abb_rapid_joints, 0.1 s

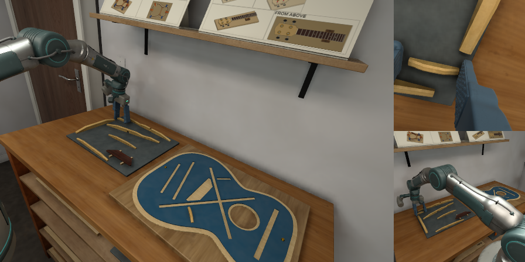R joints -11 68 49 8 62 5, 759 174 23, -1 12 -99, -4 99 12, 62. Torso joints 273. Base. Camera 73 -671 548, 79 39 -47, 51 -85 14
MoveAbsJ [-11.2,68.4,49.2,7.8,61.7,4.9], vmax, fine, tool0;
g_MoveTo 62.3;
Set_torso [272.6];
Set_base [0.0,0.0,0.0];

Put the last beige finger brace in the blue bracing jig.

MoveAbsJ [-11.0,68.5,49.3,8.4,61.4,4.5], vmax, fine, tool0;
g_MoveTo 51.3;
Set_base [0.1,0.0,0.0];
